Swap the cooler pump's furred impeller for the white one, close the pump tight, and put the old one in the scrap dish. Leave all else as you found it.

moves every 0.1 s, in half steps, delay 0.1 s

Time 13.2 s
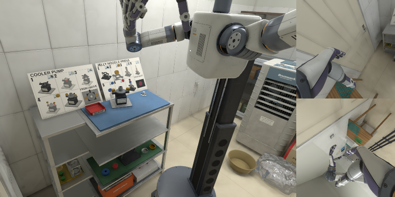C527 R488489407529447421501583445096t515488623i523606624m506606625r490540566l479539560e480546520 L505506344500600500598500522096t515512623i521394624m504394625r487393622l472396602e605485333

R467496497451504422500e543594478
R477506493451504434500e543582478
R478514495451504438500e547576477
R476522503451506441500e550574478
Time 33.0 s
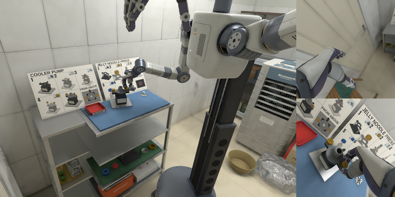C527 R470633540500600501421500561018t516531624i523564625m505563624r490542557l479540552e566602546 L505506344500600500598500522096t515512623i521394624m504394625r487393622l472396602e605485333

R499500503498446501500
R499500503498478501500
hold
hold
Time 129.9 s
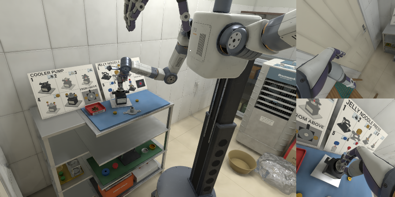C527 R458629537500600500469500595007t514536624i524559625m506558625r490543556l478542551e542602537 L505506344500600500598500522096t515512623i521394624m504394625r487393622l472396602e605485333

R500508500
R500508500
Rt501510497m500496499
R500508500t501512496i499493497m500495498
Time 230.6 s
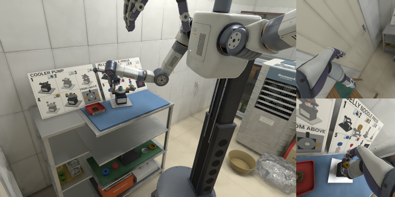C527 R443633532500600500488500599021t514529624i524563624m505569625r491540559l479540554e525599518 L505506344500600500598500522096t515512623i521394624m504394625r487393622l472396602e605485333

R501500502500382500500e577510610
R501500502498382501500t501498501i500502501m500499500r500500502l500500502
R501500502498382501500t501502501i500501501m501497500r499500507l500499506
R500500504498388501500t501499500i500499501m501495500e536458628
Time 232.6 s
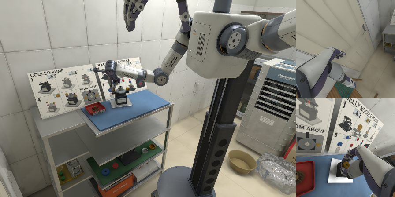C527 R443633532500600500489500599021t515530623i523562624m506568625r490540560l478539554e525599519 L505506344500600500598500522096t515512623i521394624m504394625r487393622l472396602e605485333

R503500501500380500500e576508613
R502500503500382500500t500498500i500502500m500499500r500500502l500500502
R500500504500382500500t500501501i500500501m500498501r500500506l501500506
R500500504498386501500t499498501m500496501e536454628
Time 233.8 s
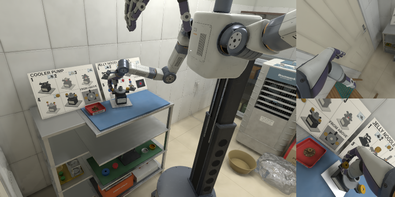C527 R444633532500600500437500578018t513530624i523561624m506565624r490540562l479539556e540602538 L505506344500600500598500522096t515512623i521394624m504394625r487393622l472396602e605485333

R494498499502622499500r500500497l500500498
R496498498502616499500l500500498
R496500498502608499500t505517495r500501497l500501498
R495500496502576499500
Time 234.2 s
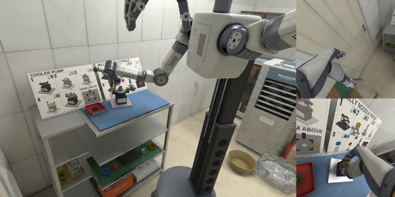C527 R444633532500600500514500599018t513531624i523561625m506566625r490540559l479539554e524599517 L505506344500600500598500522096t515512623i521394624m504394625r487393622l472396602e605485333

hold
Rt505514495i499491497m499488495r499501499l500501499
hold
Rt505513496r499501499l500501499
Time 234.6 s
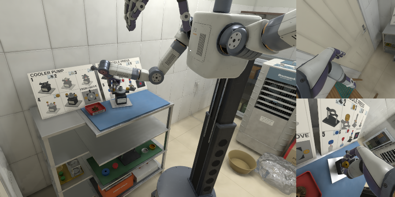C527 R444633532500600501536499593017t514532623i524562625m506566625r490541557l478541552e517594511 L505506344500600500598500522096t515512623i521394624m504394625r487393622l472396602e605485333

R497500495500488500500t503508498i499495499m500493498r500501500
R498500497498454501500t500501500i499499500m501499500r501500500e534522531
R499498498497420499500t499498500i500502500m501502500l500499501
R500500500500396500500t499497500i500503500m500503500r500499500
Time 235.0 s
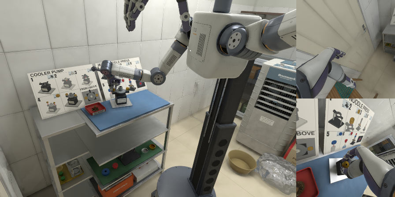C527 R444633532500600500516500599019t515531624i524563625m506568625r490542557l478542551e520596514 L505506344500600500598500522096t515512623i521394624m504394625r487393622l472396602e605485333

R503500501500386500500t499497500e582528592
R503500501500382500500m500501500
R504500502500380500500m500498500
R502500503498382501500e563482626
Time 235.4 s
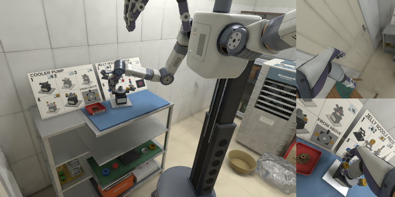C527 R444633532501600501441500581025t514528624i524565625m506570625r490541557l478541552e535602531 L505506344500600500598500522096t515512623i521394624m504394625r487393622l472396602e605485333

R503500505498382501500t501499501i500498500m500495500r500499509l501498507
R500498504498390501500t501499501m501495500
R502498506498424501500t501503500m500499500l501499506
R500500504498498501500t501512498i499495499m500496499r500501500l500501500
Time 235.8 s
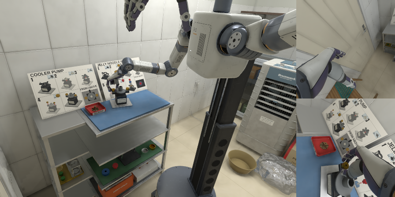C527 R445633532500600501401500514023t515526625i524564625m506565625r490540565l479538559e545596556 L505506344500600500598500522096t515512623i521394624m504394625r487393622l472396602e605485332

R499502503498566501500t502519495i499492498m500494497r500500497l501500497
R500500500498602501500t501519494i499492497m500493497r500500497l501500497e478548391
R498500501500618500500t503518494i499492497m500493497r500500497l501501497
R498500501500624500500t503515495r500500497l501500497
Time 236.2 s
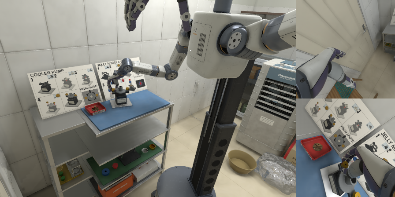C527 R445633532500600500416500554018t514531624i524563625m506565625r490540562l479539556e545599548 L505506344500600500598500522096t515512623i521394624m504394625r487393622l472396602e605485333

R499500503502624499500t504515495l500500498e428504380
R499500503502622499500t504516495m499492497r500500497l500500498
R501498502502618499500
R501498502502614499500t503518494r500501498l500501498
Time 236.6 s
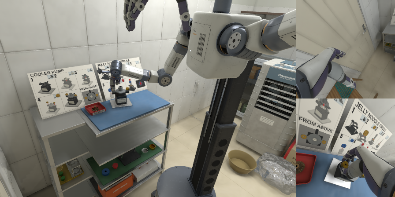C527 R445633532500600500484500599018t515530624i524562625m506564624r490540559l479539554e532602524 L505506344500600500598500522096t515512623i521394624m504394625r487393622l472396602e605485333

R503498501502580499500t502511497i499495499m500496499l500500499
R503498501502506499500t500502500i500499500m501500500r500500501l500500501
R504500502500436500500t500498500i500501500m501502500e549524547
R504500502500398500500t500497500i500503500m500503500
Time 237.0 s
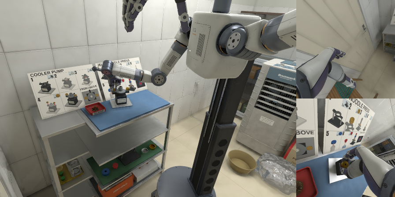C527 R445633532500600500516500599019t515530624i525563625m506565625r491540558l479540553e521597513 L504506344500600500598500522096t515512623i521394624m504394625r487393622l472396602e605485333

R504500502500386500500
R501500502500380500500m500501500e580516608
R500500500500380500500t499499500
R500500500500380500500
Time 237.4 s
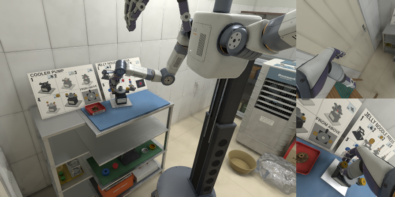C527 R445633533500600501441500581025t516527624i525566625m506567625r491540559l479540554e537602531 L505506344500600500598500522096t515512623i521394624m504394625r487393622l472396602e605485333

R501500502498382501500t500501500i499500500r499500507l500499506e548462631
R501498502498388501500t500507499i499497500m500498500r499500506l500499505
R502498503498424501500t498514496i498493498m500494498r500501502l500500502
R500498504498498501500t499516496i499492498m500493498r500500497l501501497
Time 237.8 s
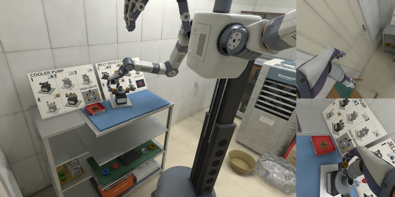C527 R446633533500600502401500515021t517530624i524566625m506566625r490540565l478539558e546596556 L505506344500600500598500522096t515512623i521394624m504394625r487393622l472396602e605485333

R498500501498564501500t501514495i499491497m499493497r500500497l501501497
R497500499498602501500t500514496i499490497m499494498r500500497l501501498
R497500499500616500500t500512497i498492498m500496499r500500497l500501498e458538375
R498500501502618499500t501514496i498492498m500495499l500500498
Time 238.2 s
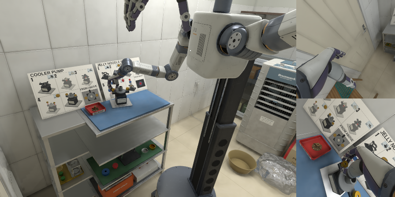C527 R446633532500600500417500556018t516532623i525564625m506564624r490540561l479540555e545600547 L505506344500600500598500522096t515512623i521394624m504394625r487393622l472396602e605485333

R498500501502620499500t502516495i498491498m500494498r500501497l500500498e423500402
R498500501502622499500t503517494i498490497m500493497l500501498e414484417
R499500503502618499500t502515495i498491497m500494498r500501498l500501498
R499500503502612499500t502518494r500501498
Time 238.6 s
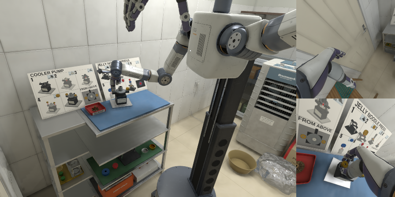C527 R445633532500600500486500599018t516531624i524564625m506563624r490541558l478541552e532601527 L505506344500600500598500522096t515512623i521394624m504394625r487393622l472396602e605485333

R498500501502578499500t501511497i499495499m500497499r500501499
R501500502502504499500t500502500i500499500m500500499r500500501l500500501
R502500503500436500500t500498500i500502500m500502500
R503500505500396500500t501497500i500503500m500503500
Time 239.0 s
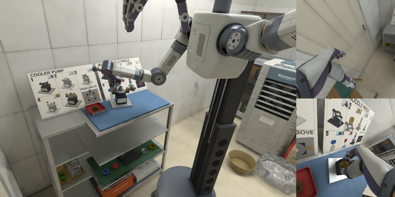C527 R445633532500600501517499599020t516530624i524564625m506564624r490542557l478541552e521597516 L504506344500600500598500522096t515512623i521394624m504394625r487393622l472396602e605485333

R502500503500382500500
R502500499500378500500m500501500
R501500497500378500500
R499500498498378501500t499501500e562478627
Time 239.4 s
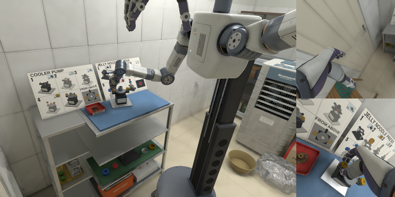C527 R445633533501600501442500581025t516527624i524567625m506567624r490541558l478541553e537602532 L505506344500600500598500522096t515512623i521394624m504394625r487393622l472396602e605485333

R500498500498380501500t499503500i500496500m500497501r500499508l501498507
R502498499498386501500i500498500m500500501
R503498501498420501500t498510498i499495499m500497499r500500504l501499503
R502498503498494501500t496517495i499493498m500493497r500500497l500500498
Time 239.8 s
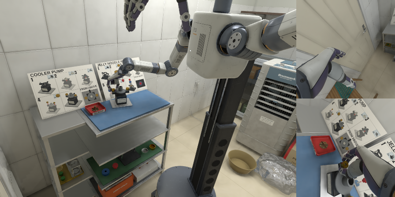C527 R445633532500600501401500516022t522529624i524565625m506566625r490540565l479539559e546596557 L505506344500600500598500522096t515512623i521394624m504394625r487393622l472396602e605485333

R501500502498562501500t495517494i499491497m500492496r500500497l501500497
R499500498498600501500t500515495i499490497m500493498r500500497l501500498
R497500499500614500500t500511497i499493498m500495499r500500497l501501498e459538379
R498498501502620499500t501511497m500496499l500500498
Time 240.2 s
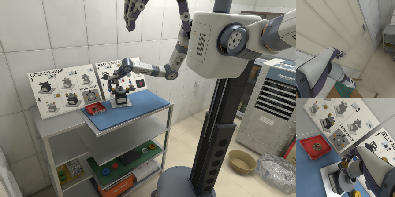C527 R446633532500600499417500556018t518532623i524565625m506564624r491540561l479539556e545599548 L505506344500600500598500522096t515512623i521394624m504394625r487393622l472396602e605485333

R498500501502620499500t501513496i498492498m500495498r499500497l500500498
R498500501502618499500t502513496i498493498r499501497l500500498
R498500501502616499500t501512496m500496499l500501498e415474407
R499500503502612499500t502515495
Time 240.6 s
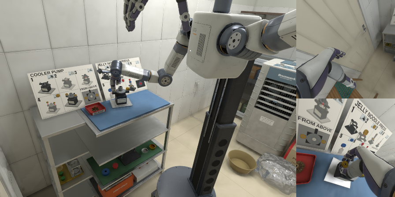C527 R445633532500600499487501599018t519531624i524564625m506563624r490541558l479540553e532602524 L505506344500600500598500522096t515512623i521394624m504394625r487393622l472396602e605485333

R499498503502588499500t501514496r500501499l500501499
R500498500502550499500t502514496l500501499
R501500502502518499500t502513496m500497499r500501499
Rr500502499l500501499
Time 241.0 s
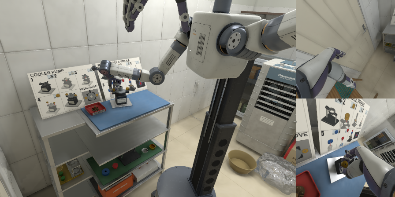C527 R445633532500600500537500593018t520531624i523564625m506563625r490542556l478541551e518595512 L504506344500600500598500522096t515512623i521394624m504394625r487393622l472396602e605485333

Rt502514496
R499500503500496500500t501513496r500501500
R499500503500468500500t500505499i500497500m500499500r500499500
R499500503500434500500t500499500i500501500m500501500
